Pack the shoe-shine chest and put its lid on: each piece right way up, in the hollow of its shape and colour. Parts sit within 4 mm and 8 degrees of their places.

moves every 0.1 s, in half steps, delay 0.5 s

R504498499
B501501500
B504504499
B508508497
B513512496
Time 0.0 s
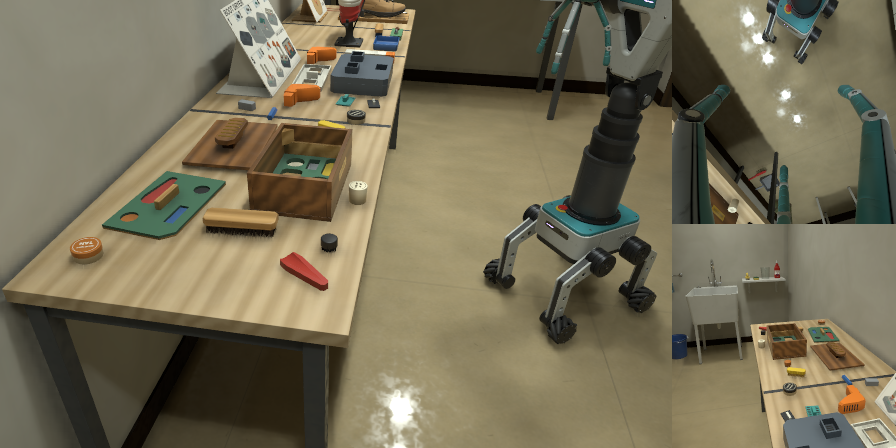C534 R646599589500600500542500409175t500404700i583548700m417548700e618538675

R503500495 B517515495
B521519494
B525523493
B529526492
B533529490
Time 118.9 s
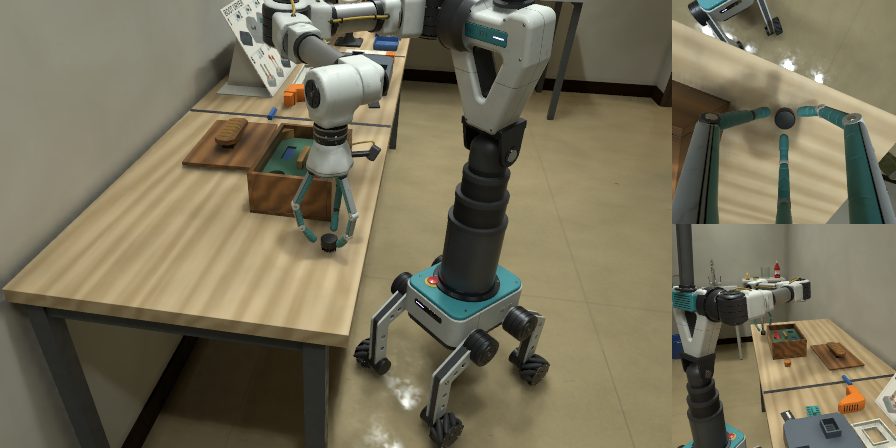C534 R499650466500600500470500405047t500470699i526515700m474515700e475571554

Rt500511500i490495500m510494500
Rt500512500i490495500m510494500
Rt500504499i495497498m505497498
Rt500506497i490494496m510494496
Rt500511496i484491494m516491494
Ri485492495
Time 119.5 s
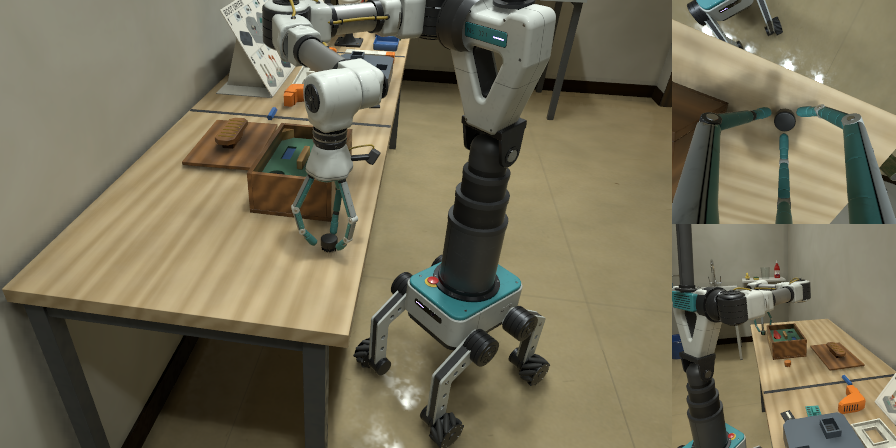C534 R499651466500600500470500405041t500473699i524513700m477513700e475571554

hold
hold
hold
hold
hold
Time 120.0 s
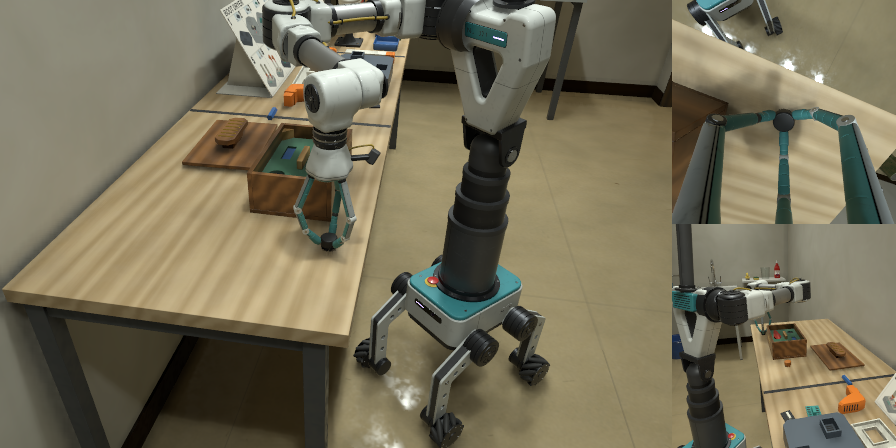C534 R499651466500600500470500405027t500480698i517510699m483510699e475571554

R501490504
R496472509500496500500
R488446522500490500500
R479418535500482500500
R472400549500474500500
R465390560500466500500e481446564
R459398574502462499500e479448579
R450410587502460499500
R443432599502458499500
R437460609502458499500
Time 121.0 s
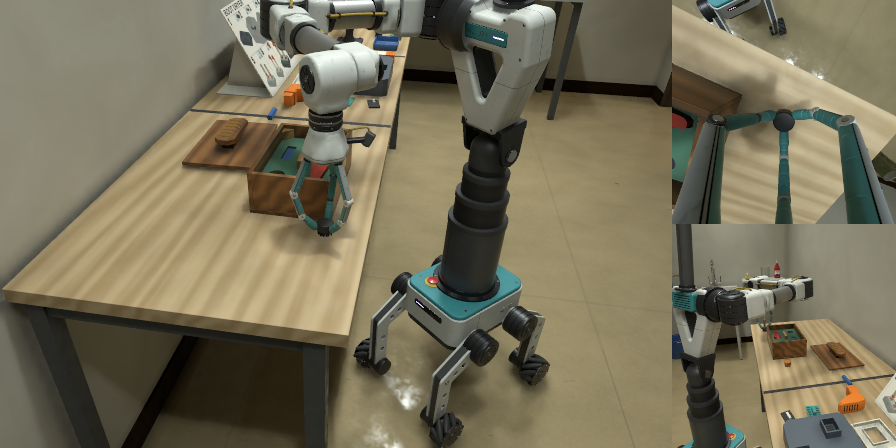C534 R496642470500600500476500403027t500480698i517510699m483510699e473568558

R436488614502458499500
R434512612502460501500e484520615
R439530600501464502500e490528605
R447540584501470502500e495526593
R459544561502478499500i486491495m514491495e498530565
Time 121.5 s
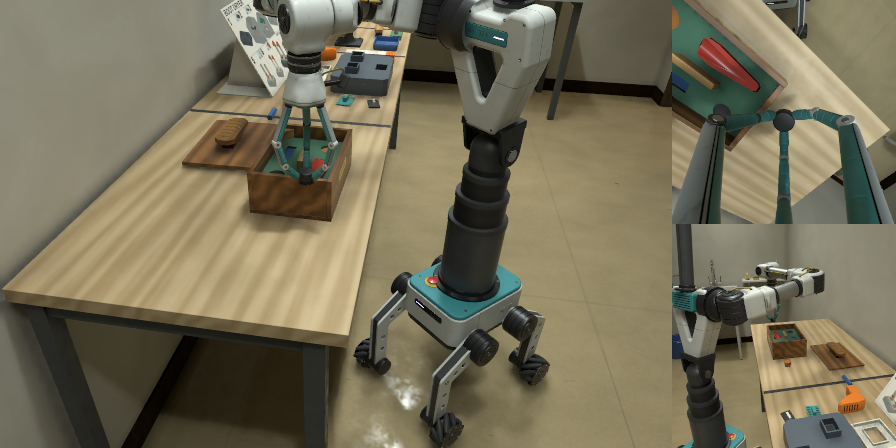C534 R486624487500600499504499400027t500480698i517510699m483510699e469559575

R472540541502486499500e499526542
R483530521
R493516510
hold
R502500499501500502500
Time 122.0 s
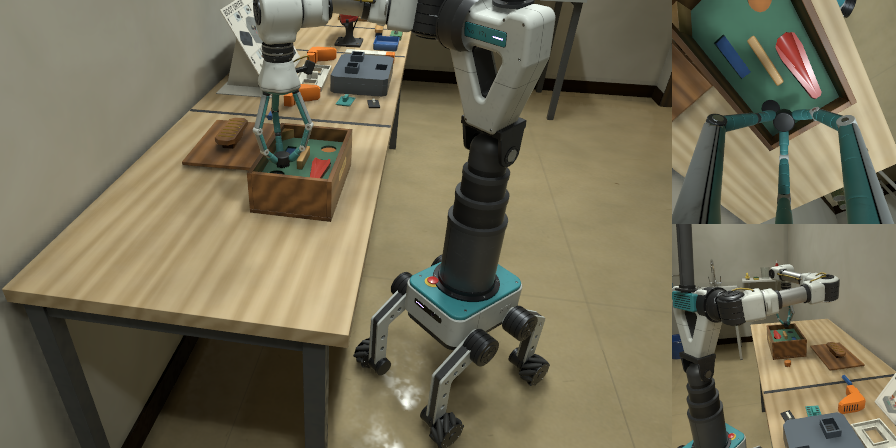C534 R473628508500600499530499405027t500480698i517510699m483510699e465562598

hold
hold
hold
hold
R504500499
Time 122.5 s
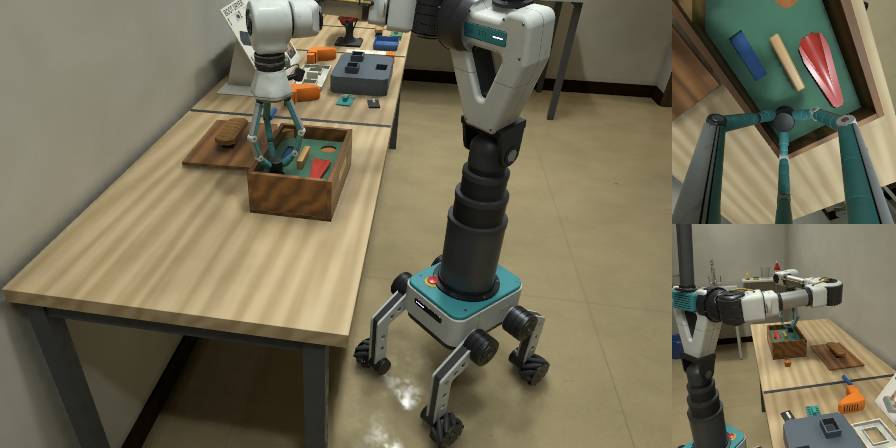C534 R469633512500600500534500406027t500480698i517510699m483510699e465566603

R508502498
R508506498
R508508498
R504512499
R504512499
R502510499
hold
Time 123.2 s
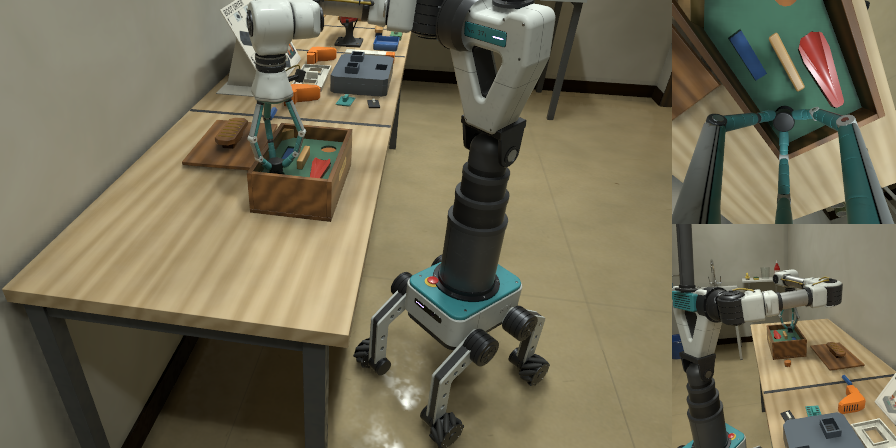C534 R470634512500600500534500406027t500480698i517510699m483510699e465566603

hold
hold
Rt500508498i489493497m511493496
Rt500503499i496497499m504497499
Rt500499500i501500500m499500500
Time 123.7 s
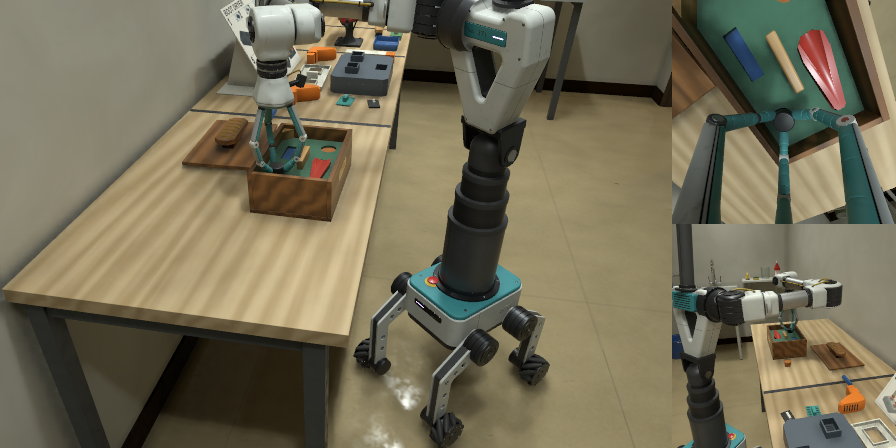C534 R470636511500600500534500406027t500480698i517510699m483510699e465567603

Rt500499500i501501500m499501500
Rt500498500i501501500m499501500
Rt500498500i502501500m498501500
hold
Ri502501500m497501500
Rt500499500m498501500
Rt500499501i501501500m498501500
Rt500499501i501501500m499501500
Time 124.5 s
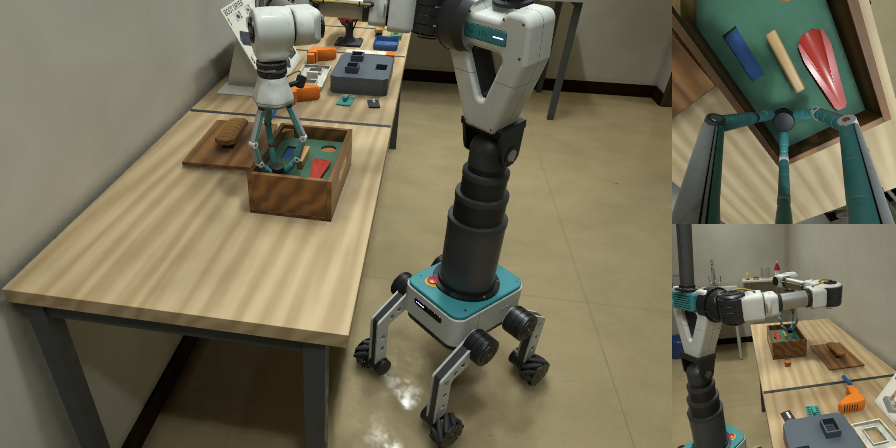C534 R470636511500600500534500406032t500477699i520511699m481511699e465567603

hold
Rt500499500
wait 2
R504486499
R504470499
R504452499
R502440501
R502438499
R502444499
R504462499
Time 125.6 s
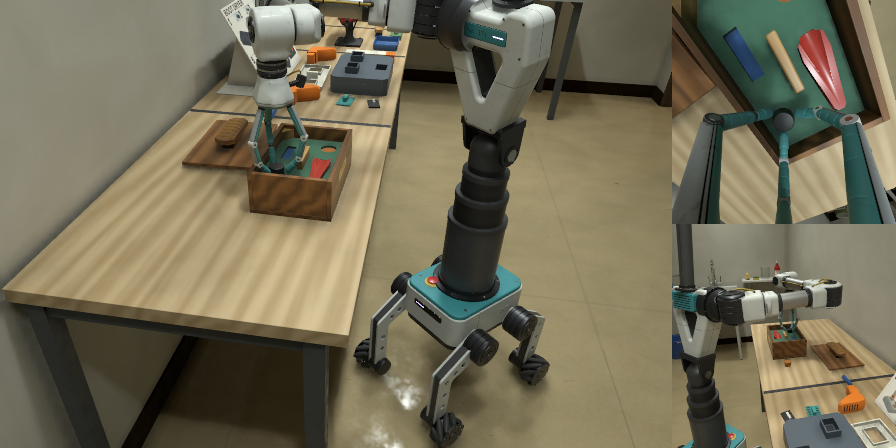C534 R470636511500600500534500406039t500474699i522513699m478513699e465567603

hold
hold
hold
hold
B499500497
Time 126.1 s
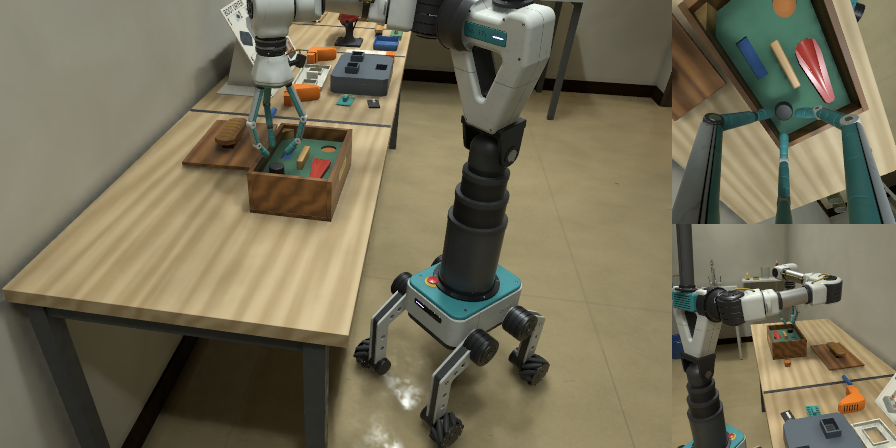C534 R470625511500600500534500406039t500474699i522513699m478513699e465563603

B498498486
B495495471
B493492457
B490490445
B489489435
B488488428
